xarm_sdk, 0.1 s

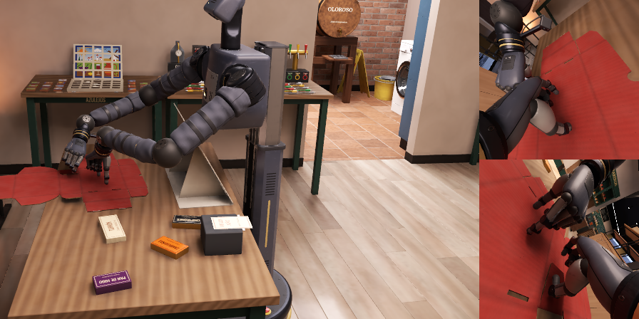R 604 -173 16, 40 22 -89, 4 97 26, 29, tips 17 16 107, 16 78 108, 6 44 75, -10 40 66, -21 39 60. L 499 -109 16, 1 0 -100, -24 97 0, 47, tips 14 -4 124, 15 -90 124, 6 -44 74, -10 -40 66, -21 -39 59. Base. Camera 678 1772 790, -34 -87 -35, -94 34 5
right.set_servo_cartesian([604.2, -172.5, 15.5, 164.0, 22.0, 171.4])
right.set_gripper_position(261)
right.move_thumb(16.5, 16.1, 106.8)
right.move_index(16.0, 77.6, 107.7)
right.move_middle(6.2, 43.5, 74.7)
right.move_ring(-10.0, 40.0, 65.7)
right.move_little(-21.4, 39.4, 59.8)
left.set_servo_cartesian([498.6, -109.4, 16.1, 179.9, 0.3, -166.1])
left.set_gripper_position(419)
left.move_thumb(13.6, -4.5, 123.8)
left.move_index(14.9, -89.7, 124.2)
left.move_middle(6.1, -43.9, 74.0)
left.move_ring(-10.0, -40.3, 66.2)
left.move_little(-21.5, -39.4, 59.1)
base.move(0.0, 0.0, 0.0)

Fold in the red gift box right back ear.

right.set_servo_cartesian([605.9, -174.3, 14.5, 163.5, 21.9, 171.2])
right.set_gripper_position(264)
right.move_thumb(15.5, 15.1, 106.8)
right.move_index(15.4, 77.6, 107.9)
right.move_middle(6.0, 43.5, 75.1)
right.move_ring(-10.1, 40.3, 66.3)
right.move_little(-21.0, 39.6, 59.6)
left.set_servo_cartesian([498.0, -105.7, 0.7, 179.8, 0.1, -166.3])
left.set_gripper_position(287)
left.move_thumb(11.7, -8.7, 124.3)
left.move_index(15.9, -88.3, 124.8)
left.move_middle(6.1, -43.9, 74.1)
left.move_ring(-10.0, -40.4, 66.2)
left.move_little(-21.2, -39.4, 59.2)
